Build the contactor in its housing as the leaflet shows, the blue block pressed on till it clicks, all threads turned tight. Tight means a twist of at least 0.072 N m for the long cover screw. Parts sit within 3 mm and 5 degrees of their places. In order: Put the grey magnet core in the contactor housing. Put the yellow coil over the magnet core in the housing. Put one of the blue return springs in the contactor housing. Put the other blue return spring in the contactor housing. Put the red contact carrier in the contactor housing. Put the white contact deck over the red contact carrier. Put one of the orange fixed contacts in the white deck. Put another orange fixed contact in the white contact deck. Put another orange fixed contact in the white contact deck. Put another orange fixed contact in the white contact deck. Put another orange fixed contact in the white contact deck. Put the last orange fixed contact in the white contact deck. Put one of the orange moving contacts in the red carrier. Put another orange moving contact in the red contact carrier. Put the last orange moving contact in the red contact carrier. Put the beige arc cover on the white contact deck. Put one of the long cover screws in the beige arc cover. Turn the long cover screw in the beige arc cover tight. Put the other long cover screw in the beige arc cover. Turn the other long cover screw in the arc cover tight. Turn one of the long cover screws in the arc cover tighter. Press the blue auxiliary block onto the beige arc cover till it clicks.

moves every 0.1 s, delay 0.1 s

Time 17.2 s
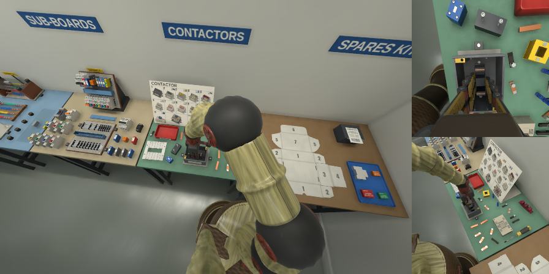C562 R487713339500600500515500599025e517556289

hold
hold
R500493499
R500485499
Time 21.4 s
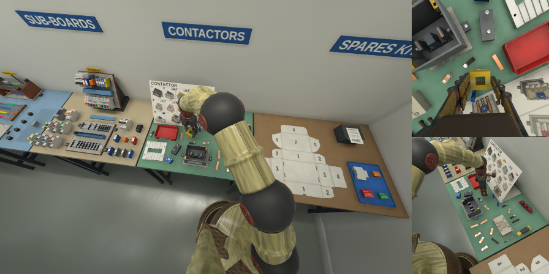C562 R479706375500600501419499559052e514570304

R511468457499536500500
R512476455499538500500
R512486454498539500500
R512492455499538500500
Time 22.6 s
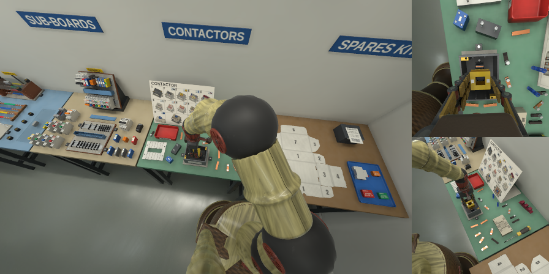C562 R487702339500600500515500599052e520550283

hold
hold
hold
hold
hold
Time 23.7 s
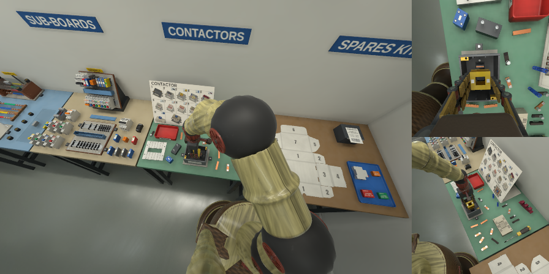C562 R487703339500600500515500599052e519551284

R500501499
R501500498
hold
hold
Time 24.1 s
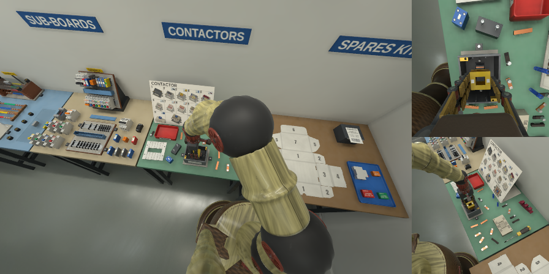C562 R487705339500600500515500599052e519551284

R500498499
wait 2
R500503499
R501508499
R501512498
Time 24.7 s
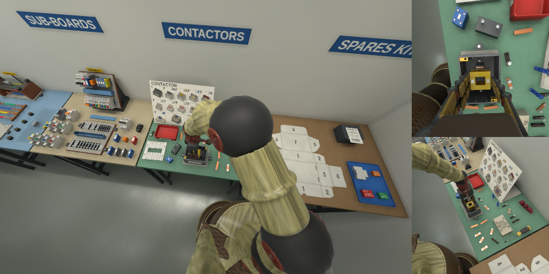C562 R487706339500600500515500599052e519552285

R501511499
R500507499
R500503499
R500500498
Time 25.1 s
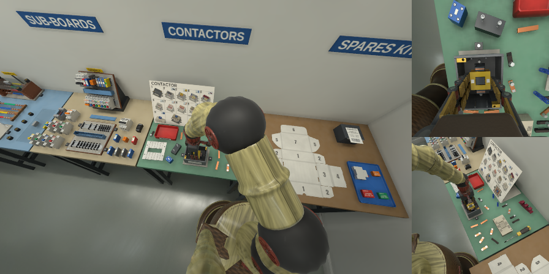C562 R487711339500600500515500599052e517555287

hold
hold
R501499498500500500500
hold
hold
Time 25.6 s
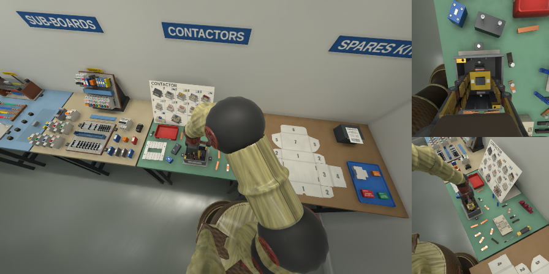C562 R487711339499600501515499599052e517555287

R501500499500500500510
R501500499500500500504
R501496499
R501490499
R500480502500500500490
R501470506500500500490
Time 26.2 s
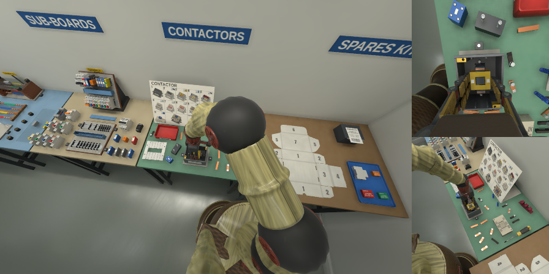C562 R488710339500600500515500599052e518554287

R502470517501500500490
R504479532501501500500
R506490545
R507496557501502500500
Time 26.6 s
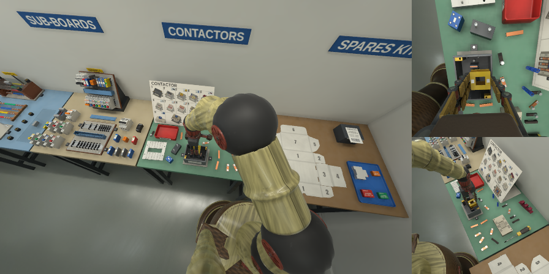C561 R488701345500600500515501599052e520551287

R509499576
R501505501500500500470 B500500500
R498519480
hold
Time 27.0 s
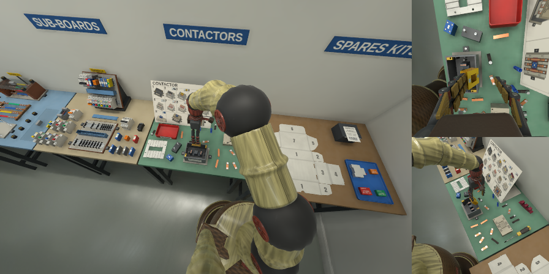C561 R488693361497599487514513598063e521557301

hold
hold
hold
hold
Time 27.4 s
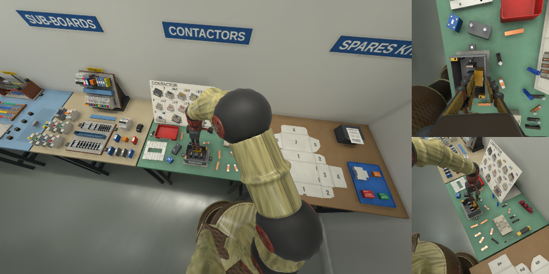C562 R489700348499599488515512598029e522554291

hold
hold
hold
hold
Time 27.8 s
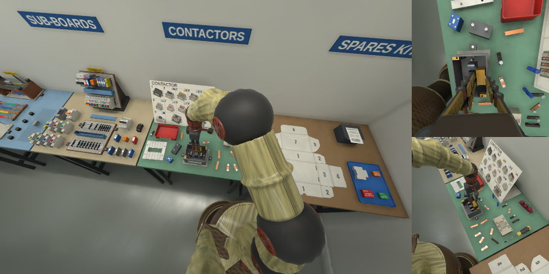C562 R489700348499599490515510598029e521554291

hold
hold
R500495498501505500500
R500492498501510500534
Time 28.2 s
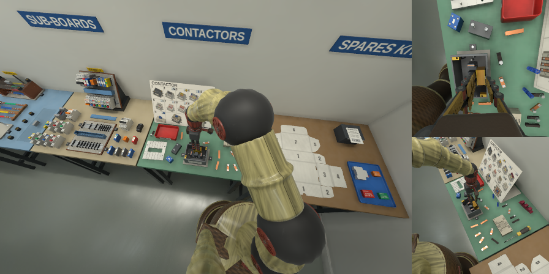C562 R489700348499599490515510598029e521554291

R501491498502520500500
R501492497502529500500
R501494496502535499500
R501495496502537499500
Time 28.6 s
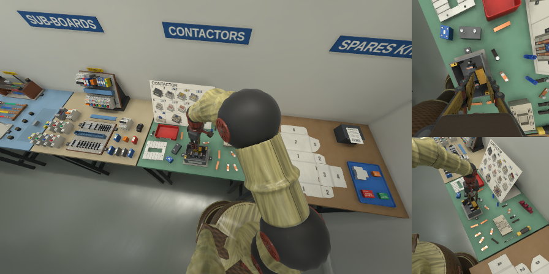C562 R489697347496600493545508589034e523551288

R501497496502538499500
R500497497502538498500
R500498497502538498500
R501499496501537498500
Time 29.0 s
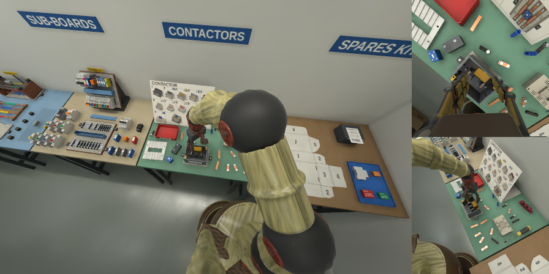C562 R489697346496600497580505560063e523549285

R502499496501537498500
R501500497501536498500
R501502497501531498500
R501504497500524498500
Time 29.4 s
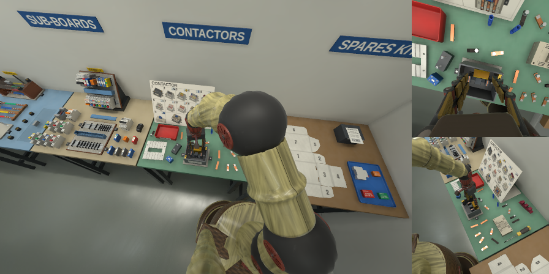C562 R489697345498600501600502507063e523548284

R501506497500515499500
R500506498500508500500
R501504498
hold
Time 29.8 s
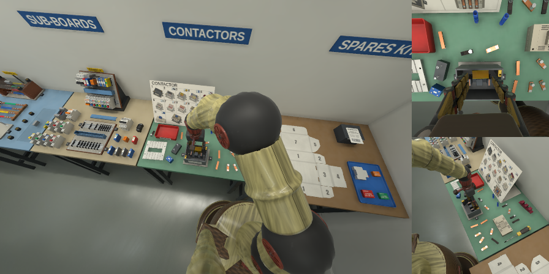C562 R490700345499600501599501488063e521550285

hold
hold
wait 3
R500503499
R500509499500500499500
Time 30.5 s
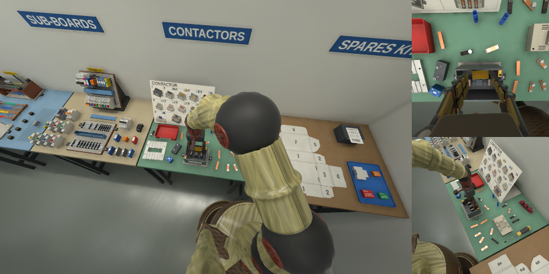C562 R490700345499600501599501488063e521550285

R500515499
R500515499
R501512499
R501508498500500501482
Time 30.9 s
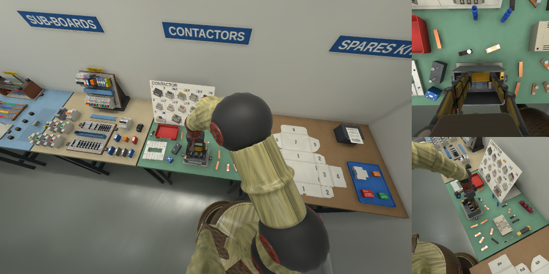C562 R489706345500600500599500488063e520553288

R501504498
hold
hold
hold
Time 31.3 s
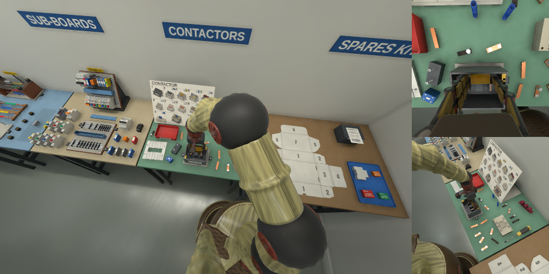C562 R490709345500600500599500488059e519555289

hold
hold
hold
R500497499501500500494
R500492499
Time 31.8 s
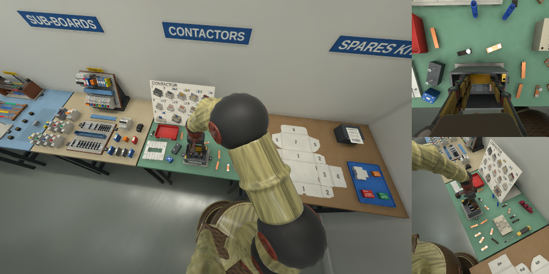C562 R490709345500600500599500488050e519555289

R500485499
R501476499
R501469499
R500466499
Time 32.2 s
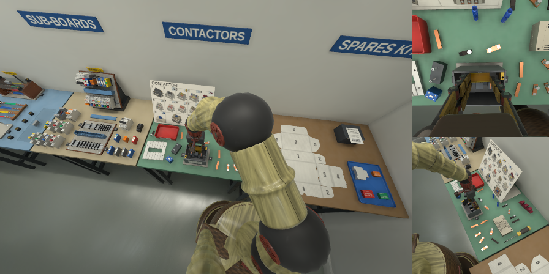C562 R490704345500600501599501488051e521552287

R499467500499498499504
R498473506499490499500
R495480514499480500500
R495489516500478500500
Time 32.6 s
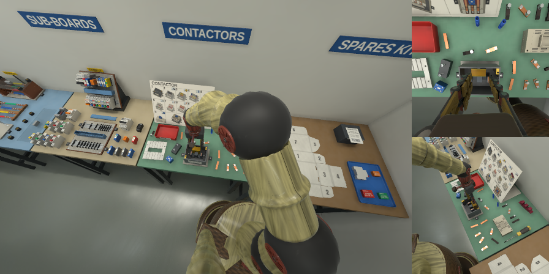C562 R489692346500600501600500493044e523546282

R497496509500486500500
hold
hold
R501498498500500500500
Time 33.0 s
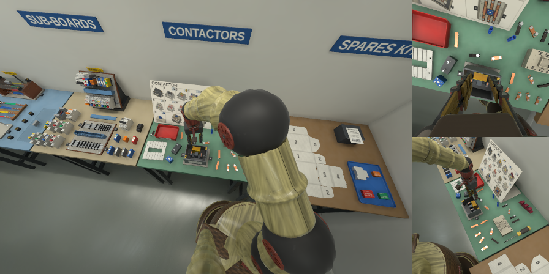C562 R488690350500600500599500514045e523547283

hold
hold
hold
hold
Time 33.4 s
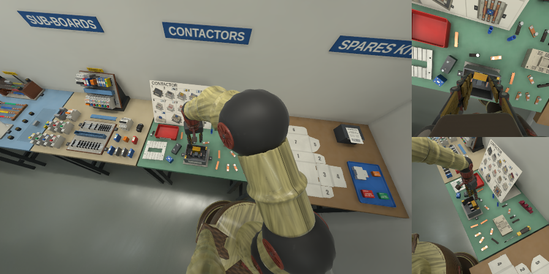C562 R488690350500600500599500514045e523547283

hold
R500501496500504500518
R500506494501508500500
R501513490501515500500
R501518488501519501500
